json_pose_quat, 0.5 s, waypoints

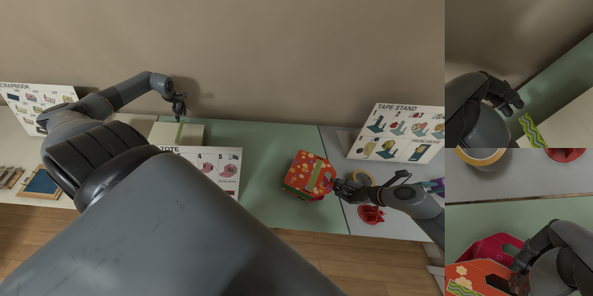R 549 -197 126, 15 87 -46, -2 -47 -88, 0, tips 17 42 121, 24 56 123, 6 55 123, -13 42 57. L 383 578 122, -32 -22 -92, -75 -54 38, 66, tips 16 -5 123, 27 -88 125, 6 -88 124, -13 -40 66. Base. Head 40 60. Camera 102 42 741, 38 32 -87, 64 -77 0
{"right": {"position": [0.549, -0.197, 0.126], "rotation": [0.514, -0.855, 0.045, -0.059], "gripper": 0.000, "thumb": [0.017, 0.042, 0.121], "index": [0.024, 0.056, 0.123], "middle": [0.006, 0.055, 0.123], "ring": [-0.013, 0.042, 0.057]}, "left": {"position": [0.383, 0.578, 0.122], "rotation": [0.172, 0.871, -0.450, -0.092], "gripper": 0.066, "thumb": [0.016, -0.005, 0.123], "index": [0.027, -0.088, 0.125], "middle": [0.006, -0.088, 0.124], "ring": [-0.013, -0.040, 0.066]}, "base": [0.000, 0.000, 0.000], "head": [0.698, 1.049]}

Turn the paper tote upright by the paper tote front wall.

{"right": {"position": [0.540, -0.114, 0.180], "rotation": [0.402, -0.911, 0.001, -0.090], "thumb": [0.020, 0.060, 0.113], "index": [0.023, 0.046, 0.119], "middle": [0.006, 0.046, 0.119], "ring": [-0.013, 0.041, 0.058]}, "left": {"position": [0.382, 0.579, 0.121], "rotation": [0.173, 0.871, -0.450, -0.091], "gripper": 0.067, "thumb": [0.016, -0.006, 0.123], "middle": [0.006, -0.089, 0.124]}, "head": [0.697, 1.048]}
